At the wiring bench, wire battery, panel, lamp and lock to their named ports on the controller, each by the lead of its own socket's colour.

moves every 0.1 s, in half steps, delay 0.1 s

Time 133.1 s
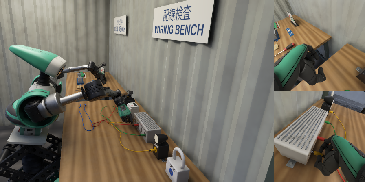C517 R495643544535593512531500405000t517536606i519556608m506545563r490543557l478542551e446571487 L433609652542591499498500400015t517474607i517432608m506456574r490460566l479461559e331587645

R520500510500516500500l501500499
R522498510499514498500
R525498511499510498500
R524500509
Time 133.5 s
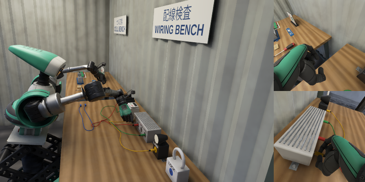C517 R496643546536593508522500403000t515537605i518557608m506545562r490543556l478542551e445574492 L432608652542591499498500400015t517474607i517432608m506456574r490460566l479461559e331587645

hold
R515500504502500499500
hold
hold
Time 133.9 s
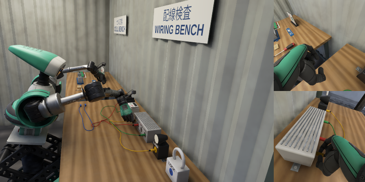C517 R497643546537593508521500402000t514537605i518557608m506545562r490543556l478542551e445575493 L432608652542591499498500400015t517474607i517432608m506456574r490460566l479461559e331587645

R509500500500490500500
R503498496500482500500
R500498496500482500500
R497498495500488500500
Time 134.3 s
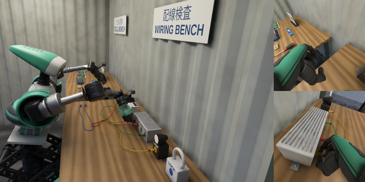C517 R497643545536593511529500404000t516537606i519556608m506545562r490543556l478542551e446572489 L433609652542591499498500400015t517474607i517432608m506456574r490460566l479461559e331587645

R498498496500492500500
hold
hold
R502498499t503517489i504483489
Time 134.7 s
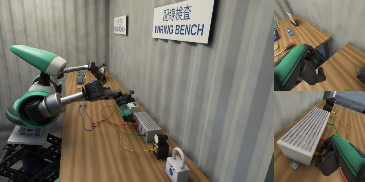C517 R497643545536593513533500405000t517536606i519556608m506545562r490543556l478542551e446572488 L433609652542591499498500400015t517474607i517432608m506456574r490460566l479461559e331587645

Rt501506497i501494497
Rt500499500i500501500
R502496499t500499500
R499490498t500498500i500502500
R496478495t500498500i500502500
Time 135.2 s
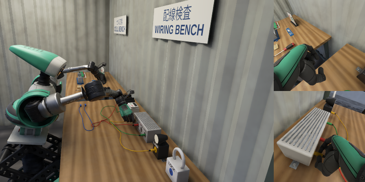C517 R497643545536593513533500405002t516534606i518558608m506545562r490543556l478542551e446572488 L433609652542591499498500400015t517474607i517432608m506456574r490460566l479461559e331587645

R483460492t500494500i499506500m500500502r500499501l500499501
R472444491t500491500i499509499m500499506r500500503l501497503
R456432485t501494500m500498507r500499504l500499504
R445428482m500499507r500497504l500499503
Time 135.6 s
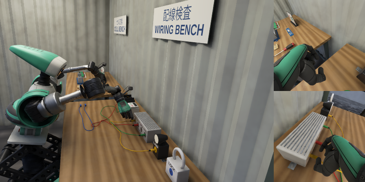C517 R493634544536592513533500406012t516527606i518565608m506544566r490543558l479540552e445567485 L433609652542591499498500400015t517474607i517432608m506456574r490460566l479461559e331587645

R434426478m500500506r500498506l500500506
R426430475r500500504e477446464
R421434473r500500504e468438469
R423438472m500500501e460434472
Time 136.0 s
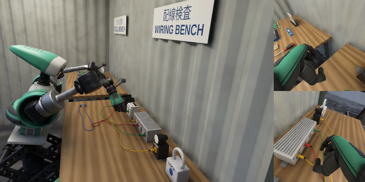C517 R480620539536592513533500406014t517526606i517567607m506543573r490541564l478539559e442558478 L433609652542591499498500400015t517474607i517432608m506456574r490460566l479461559e331587645

R436452477m500500501e460442481
R456468485r500500501e470462488
R477486493499502503500
hold
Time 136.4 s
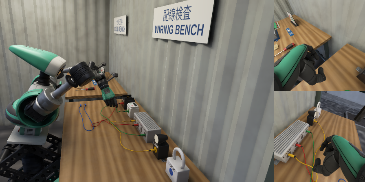C517 R468611535536592513533500406014t517526606i517567607m506543574r490540566l478539559e434546473 L433609652542591499498500400015t517474607i517432608m506456574r490460566l479461559e331587645

hold
hold
hold
B499500505
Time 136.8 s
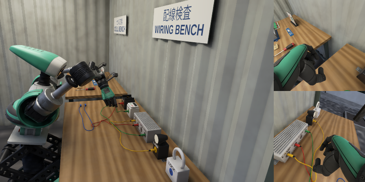C517 R468611535535593512532500405014t517526606i517567607m506543574r490540566l479539559e434546473 L433609652542591499498500400015t517474607i517432608m506456574r490460566l479461559e331587645

B495503518
B490506537
B485509554
B482510564
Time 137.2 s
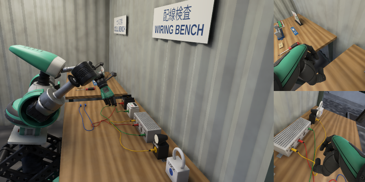C517 R465612544534593515538501408014t517526606i517567607m506543574r490540566l479539559e434546478 L422609658542591502505500400015t517474607i517432608m506456574r490460566l479461559e323587645

B481510565
B484509557
B489506541
B495503521
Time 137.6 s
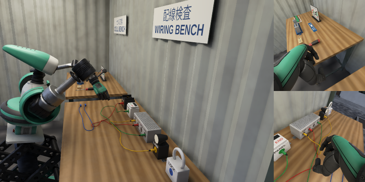C517 R449611565532593520553500415014t517526606i517567607m506543574r490540566l479539559e431546495 L387609670542590509521499402015t517474607i517432608m506456574r490460566l479461559e293587640

hold
hold
R504500498
hold
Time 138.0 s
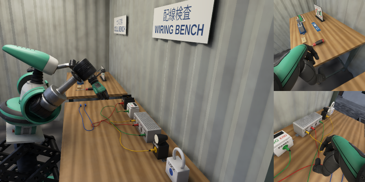C517 R448611567531593521555500417014t517526606i517567607m506543574r490540566l479539559e430546499 L385609671541591510523500403015t517474607i517432608m506456574r490460566l479461559e287587639

hold
hold
hold
R487502510500492500500
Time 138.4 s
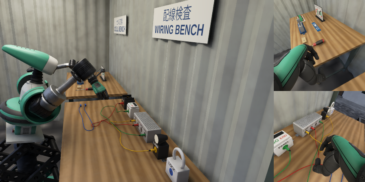C517 R447611567531593521555500417014t517526606i517567607m506543574r490540566l479539559e430546498 L384609671541591510523500403015t517474607i517432608m506456574r490460566l479461559e287587639

R468502522500482500500
R448506535502472499500
R434510544502464499500
R425518553502458499500
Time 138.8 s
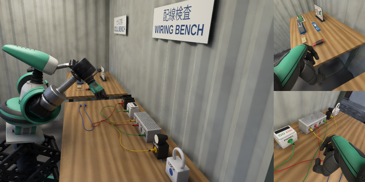C517 R441612572528592525566501425014t517526606i517567607m506543574r490540566l479539559e429546500 L384609671541591510523500403015t517474607i517432608m506456574r490460566l479461559e287587639

R422520554502456499500
R421524557502454499500
R419524558502452499500e478500537
R418526556502452499500
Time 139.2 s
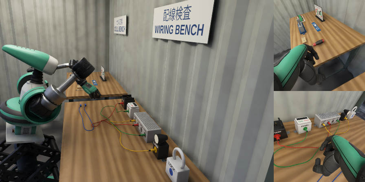C517 R425616584520592534586500448014t517526606i517567607m506543574r490540566l479539559e426546507 L384609671541591510523500403015t517474607i517432608m506456574r490460566l479461559e287587639

R418526556502454499500
R421530557502454499500
R423534558503454501500
R425536557503452501500e504540542
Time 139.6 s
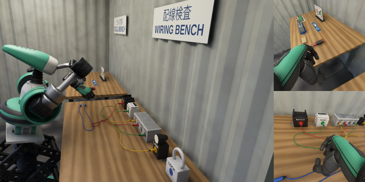C517 R408622595509592539598499478014t517526606i517567607m506543574r490540566l479539559e422547515 L384609671541591510524500403015t517474607i517432608m506456574r490460566l479461559e287587639

R425538557503452501500e522570547
R427544556503452501500e527588549
R431548556503454501500e528602546
R440548552503458501500e524596537
